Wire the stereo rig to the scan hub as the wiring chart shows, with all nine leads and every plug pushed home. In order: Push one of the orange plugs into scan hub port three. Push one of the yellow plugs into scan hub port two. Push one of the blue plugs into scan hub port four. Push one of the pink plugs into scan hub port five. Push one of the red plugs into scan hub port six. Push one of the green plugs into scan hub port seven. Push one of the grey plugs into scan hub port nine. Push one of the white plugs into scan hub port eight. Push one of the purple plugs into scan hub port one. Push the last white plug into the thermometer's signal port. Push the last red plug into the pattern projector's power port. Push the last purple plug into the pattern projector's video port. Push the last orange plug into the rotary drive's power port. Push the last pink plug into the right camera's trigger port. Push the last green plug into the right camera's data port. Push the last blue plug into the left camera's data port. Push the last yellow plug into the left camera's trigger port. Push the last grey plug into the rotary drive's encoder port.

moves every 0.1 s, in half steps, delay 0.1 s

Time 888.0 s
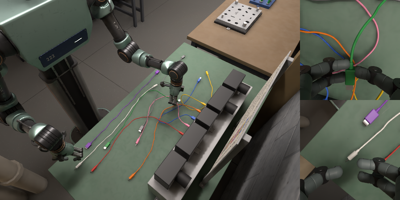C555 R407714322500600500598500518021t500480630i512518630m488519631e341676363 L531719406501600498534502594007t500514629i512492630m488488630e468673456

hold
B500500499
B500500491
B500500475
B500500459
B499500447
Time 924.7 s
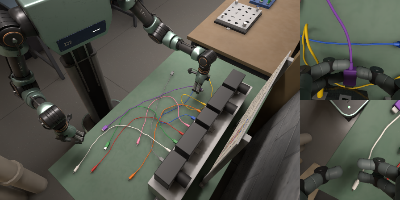C555 R404714344500600500600500498021t500480630i512518630m488519631e348676396 L570723425498600495557505582011t500516629i512492630m488485630e511663480

L526524481
L510512493
hold
hold
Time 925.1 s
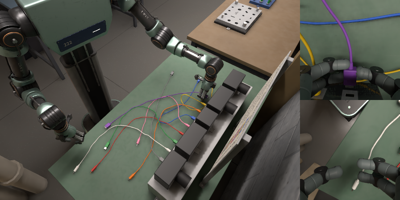C555 R404714344500600500600500498021t500480630i512518630m488519631e348676396 L577728419498600496563504578011t500516629i512492630m488485630e514661469

hold
hold
hold
L503496498501500497500
L508496494502502496500
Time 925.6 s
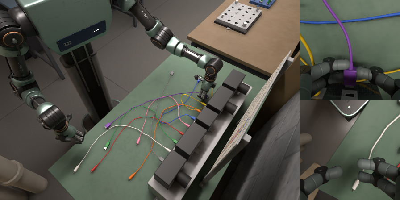C555 R404714344500600500600500498021t500480630i512518630m488519631e348676396 L577729419499600496562504578011t500516629i512492630m488485630e514661469

L512496492
L511498491
L511498491
L512498492
